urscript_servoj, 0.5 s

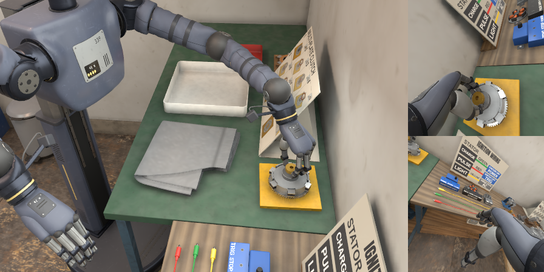R joints -4 142 -34 123 -17 3 148, 416 -447 1052, 0 0 -100, 100 0 0, 96, tips 15 -12 123, 21 106 124, 4 106 125, -13 107 122, -28 104 102. L joints 71 16 -68 57 59 -56 12, 721 68 938, 0 0 -100, -89 45 0, 27, tips 14 -24 124, 24 -66 126, 7 -67 125, -10 -40 63, -21 -40 57. Torso joints 725. Camera 892 -688 1705, -39 65 -65, 87 49 -4
servoj([-0.0642, 2.4764, -0.6008, 2.1553, -0.3024, 0.0582, 2.5796]) # right
rq_move(0) # right
set_thumb([0.015, -0.012, 0.123]) # right
set_index([0.021, 0.106, 0.124]) # right
set_middle([0.004, 0.106, 0.125]) # right
set_ring([-0.013, 0.107, 0.122]) # right
set_little([-0.028, 0.104, 0.102]) # right
servoj([1.2355, 0.2862, -1.1955, 1.0018, 1.0290, -0.9858, 0.2109]) # left
rq_move(182) # left
set_thumb([0.014, -0.024, 0.124]) # left
set_index([0.024, -0.066, 0.126]) # left
set_middle([0.007, -0.067, 0.125]) # left
set_ring([-0.010, -0.040, 0.063]) # left
set_little([-0.021, -0.040, 0.057]) # left
set_torso([0.725])

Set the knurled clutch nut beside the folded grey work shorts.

servoj([1.2460, 0.1221, -1.2309, 0.9620, 0.5395, -1.3699, 1.2218]) # left
rq_move(222) # left
set_thumb([0.017, -0.039, 0.121]) # left
set_index([0.022, -0.057, 0.124]) # left
set_middle([0.006, -0.059, 0.123]) # left
set_ring([-0.010, -0.041, 0.058]) # left
set_little([-0.021, -0.040, 0.053]) # left
